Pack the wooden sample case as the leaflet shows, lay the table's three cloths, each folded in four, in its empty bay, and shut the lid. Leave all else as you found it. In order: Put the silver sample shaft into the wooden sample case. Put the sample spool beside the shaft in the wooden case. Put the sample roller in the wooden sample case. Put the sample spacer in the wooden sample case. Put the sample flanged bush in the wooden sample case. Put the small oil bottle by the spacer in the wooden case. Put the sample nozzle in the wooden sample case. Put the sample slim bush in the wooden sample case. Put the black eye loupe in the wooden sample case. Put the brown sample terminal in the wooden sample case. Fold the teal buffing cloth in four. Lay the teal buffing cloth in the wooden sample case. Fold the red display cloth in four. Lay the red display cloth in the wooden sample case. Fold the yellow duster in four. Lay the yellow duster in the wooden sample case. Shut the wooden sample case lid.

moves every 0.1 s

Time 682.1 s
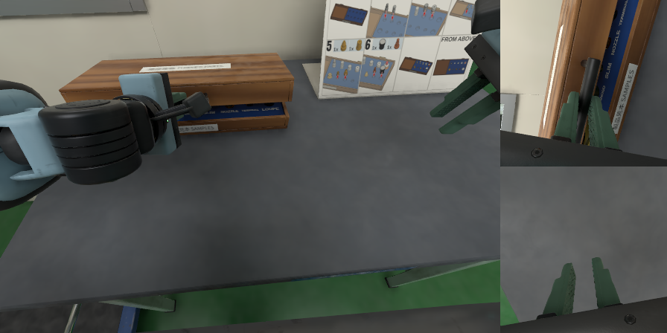C553 R576558312490598517495482598022e637529256 L468565336511544589504590456013e386540275 E496553

L499512497e501506500
L499509498
L499507498
L499505499
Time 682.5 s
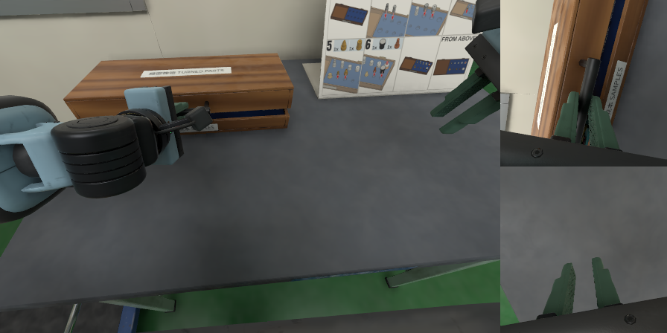C553 R576558312490598517495482598022e637529256 L468569335511544589504589455014e386543275 E496553

hold
L499501500
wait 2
L499501500
L499502500
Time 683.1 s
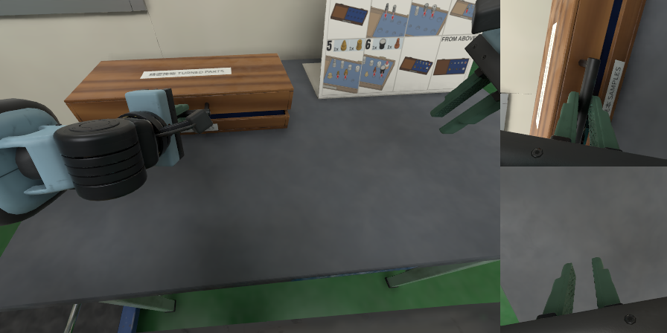C553 R576558312490598517495482598022e637529256 L468570335511544589504589455014e386543275 E496553

L499503500
L499504499498500500500
L499504499
L499505499
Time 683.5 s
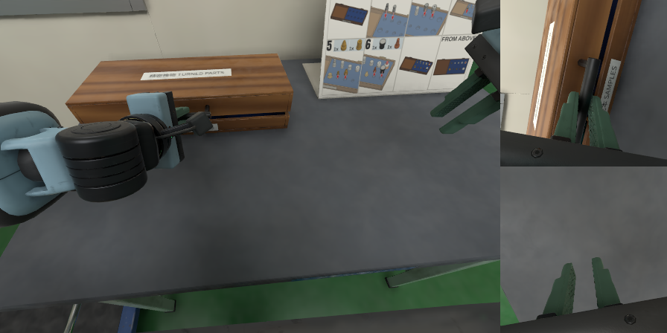C553 R576558312490598517495482598022e637529256 L468571335511545588504589454014e386544275 E496553

L499507499
L499508499
L499507499499499501500
L499506499
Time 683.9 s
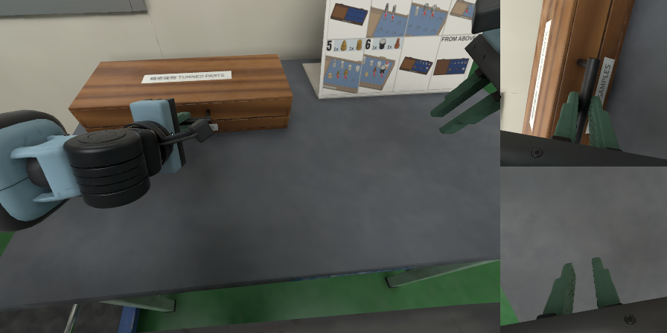C553 R576558312490598517495482598022e637529256 L468574334511546588504589454014e386546275 E496553

L499505499
L499505499
L499506499
L499507499
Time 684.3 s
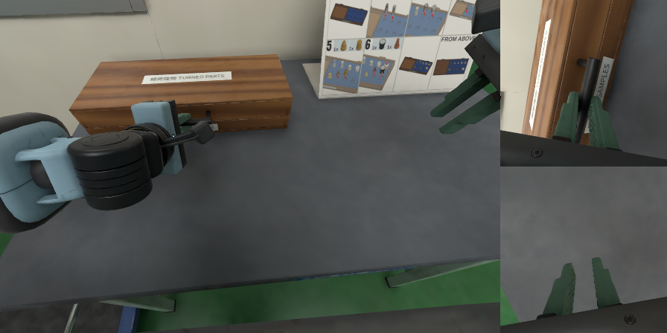C553 R576558312490598517495482598022e637529257 L468574334510545589504589455014e386546275 E496553

hold
hold
L499505499
L499504499
L499502499
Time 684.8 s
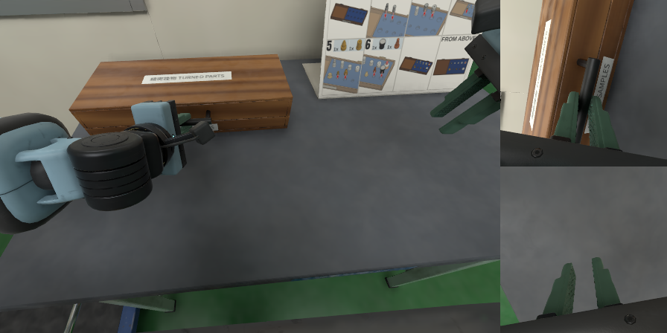C553 R576558312490598517495482598022e637529256 L468574334510545589504589455014e386546275 E496553

L500501499
L500500499
hold
hold
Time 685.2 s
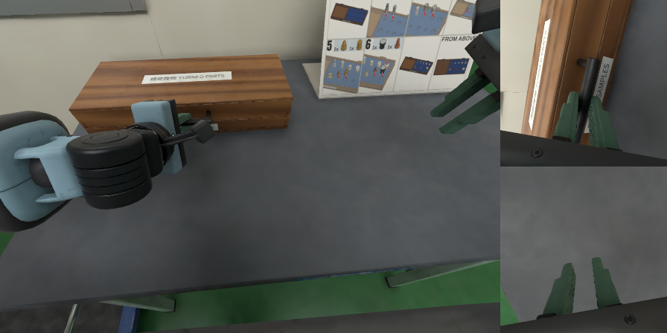C553 R576558312490598517495482598022e637529256 L468574334510546588504589454014e386546275 E496553

L500501500499500500513
hold
hold
L500500500
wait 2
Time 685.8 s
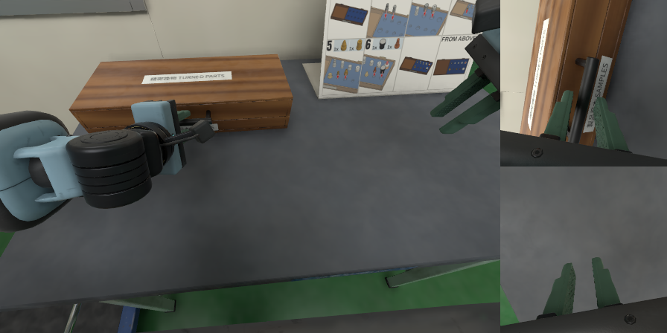C553 R576558312490598517495482598022e637529256 L468575334510546588504588453027e386546275 E496553

L500498498
L499497495
L499496492
L498494489
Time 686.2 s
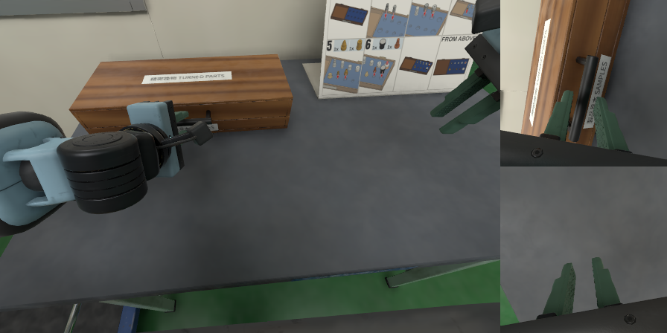C553 R576558312490598517495482598022e637529256 L467573331510546588504588453027e386545275 E496553

L498492486e497492498
L498491483500500500503
L498491484497501501500
L496491487495501502500
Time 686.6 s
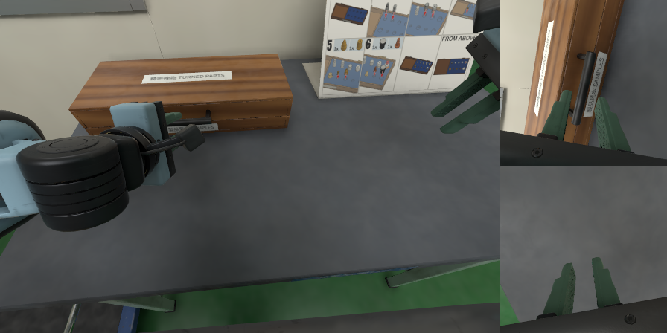C553 R576558312490598517495482598022e637529256 L466569325511549587503587451030e384542274 E496553

L495493490493501502500
L495493491492501502505
L496493492491501502500
L496492491492501502500
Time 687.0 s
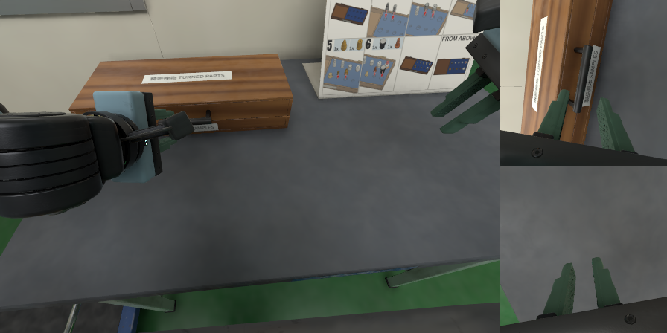C553 R576558312490598517495482598022e637529256 L464566321510559580500581441035e382537272 E496553

L495493491492502503500
L495493491492502503505
L495492491491501502500
L495492491491501502503
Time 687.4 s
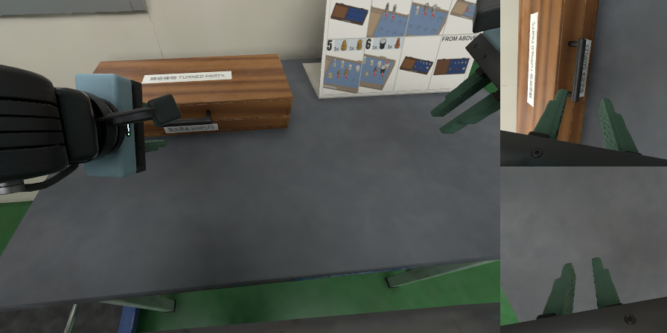C553 R576558312490598517495482598022e637529256 L462563317510569572495573431043e381533270 E496553

L495492491492501502500
L495493491492501502500
Re500500500 L495492491492502502500e498488495
L495492491492502503505
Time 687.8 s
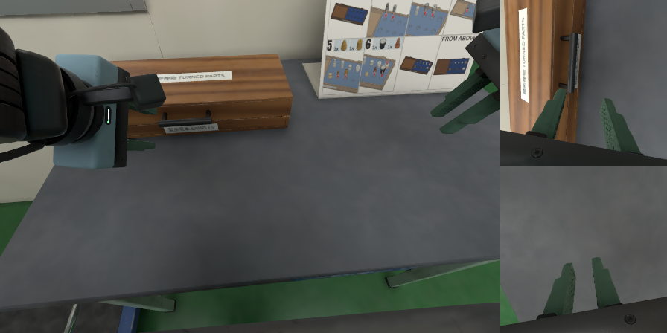C553 R576558312490598517495482598022e637529256 L460559313509577563491564424048e380528268 E496553

L495493491492501502500
L496493491492501502500
L496493492493501502500
L497494494495501501500
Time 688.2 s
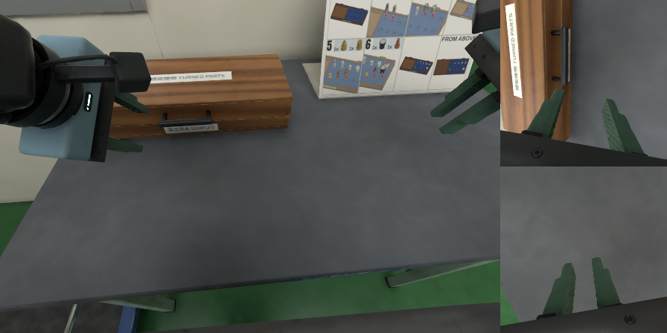C553 R576558312490598517495482598022e637529257 L458556309508583555488555417048e379525267 E496553

L497497496496501501500
L498498497497501501503
hold
hold
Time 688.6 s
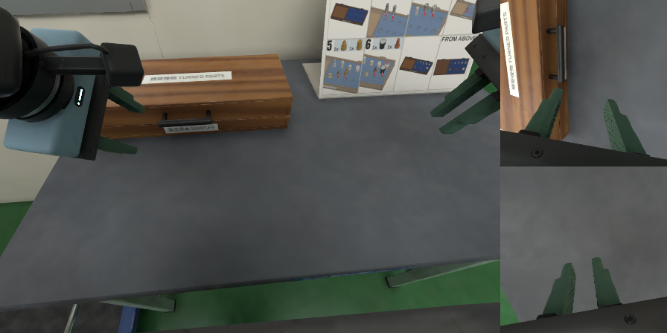C553 R576558312490598517495482598022e637529257 L458556308507585552487552416051e379524267 E496553

hold
hold
hold
hold
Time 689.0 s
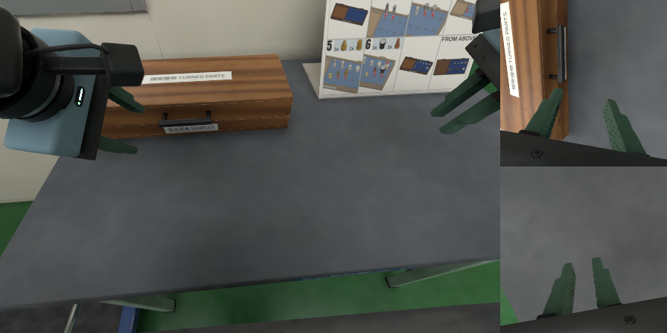C553 R576558312490598517495482598022e637529257 L458556308507585552487552416051e379524267 E496553

hold
hold
hold
hold
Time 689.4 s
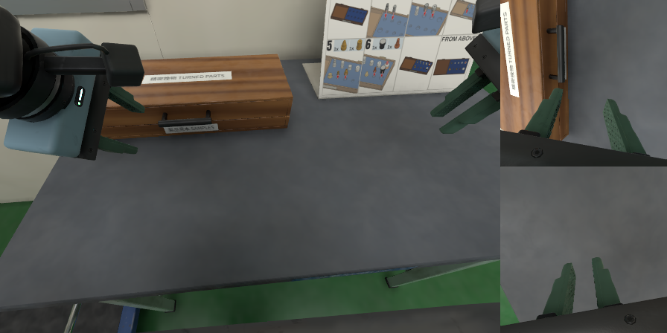C553 R576558312490598517495482598022e637529257 L458556308507585552487552416051e379524267 E496553

done
